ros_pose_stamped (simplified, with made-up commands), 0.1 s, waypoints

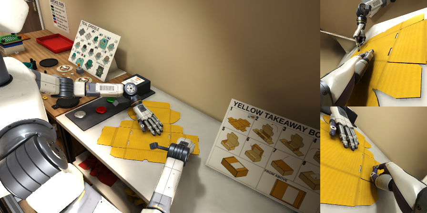R 602 -105 795, 21 15 -97, 79 56 26, 0, tips 33 78 95, 28 109 123, 5 40 64, -10 38 59, -22 38 54. L 572 139 761, 3 -27 -96, -8 96 -27, 30, tips 56 -104 74, 27 -143 97, 5 -155 100, -18 -145 97, -40 -123 85. Base. Camera 72 -609 1575, 50 64 -59, 81 -58 6
right_pose: {position: {x: 0.6019, y: -0.1047, z: 0.7953}, orientation: {x: 0.456, y: 0.880, z: 0.117, w: 0.060}}
right_gripper: {position: 0.0000}
right_thumb: {thumb_x: 0.0331, thumb_y: 0.0785, thumb_z: 0.0950}
right_index: {index_x: 0.0282, index_y: 0.1088, index_z: 0.1230}
right_middle: {middle_x: 0.0053, middle_y: 0.0399, middle_z: 0.0639}
right_ring: {ring_x: -0.0100, ring_y: 0.0378, ring_z: 0.0587}
right_little: {little_x: -0.0220, little_y: 0.0375, little_z: 0.0545}
left_pose: {position: {x: 0.5718, y: 0.1386, z: 0.7614}, orientation: {x: -0.043, y: 0.990, z: -0.134, w: 0.010}}
left_gripper: {position: 0.0303}
left_thumb: {thumb_x: 0.0555, thumb_y: -0.1040, thumb_z: 0.0744}
left_index: {index_x: 0.0266, index_y: -0.1435, index_z: 0.0972}
left_middle: {middle_x: 0.0046, middle_y: -0.1551, middle_z: 0.1000}
left_ring: {ring_x: -0.0176, ring_y: -0.1453, ring_z: 0.0968}
left_little: {little_x: -0.0402, little_y: -0.1233, little_z: 0.0850}
base: {forward: 0.0000, left: 0.0000, turn_left: 0.000}

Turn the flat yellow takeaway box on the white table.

right_pose: {position: {x: 0.5887, y: -0.1231, z: 0.7885}, orientation: {x: 0.457, y: 0.881, z: 0.107, w: 0.056}}
right_thumb: {thumb_x: 0.0331, thumb_y: 0.0784, thumb_z: 0.0949}
right_index: {index_x: 0.0292, index_y: 0.1110, index_z: 0.1196}
right_middle: {middle_x: 0.0053, middle_y: 0.0399, middle_z: 0.0638}
right_ring: {ring_x: -0.0102, ring_y: 0.0370, ring_z: 0.0590}
right_little: {little_x: -0.0217, little_y: 0.0376, little_z: 0.0545}
left_pose: {position: {x: 0.5717, y: 0.1291, z: 0.7552}, orientation: {x: -0.043, y: 0.992, z: -0.122, w: 0.007}}
left_gripper: {position: 0.0276}
left_index: {index_x: 0.0269, index_y: -0.1437, index_z: 0.0955}
left_middle: {middle_x: 0.0046, middle_y: -0.1530, middle_z: 0.1022}
left_ring: {ring_x: -0.0174, ring_y: -0.1450, ring_z: 0.0971}
left_little: {little_x: -0.0399, little_y: -0.1232, little_z: 0.0855}
base: {forward: 0.0000, left: -0.0001, turn_left: 0.000}
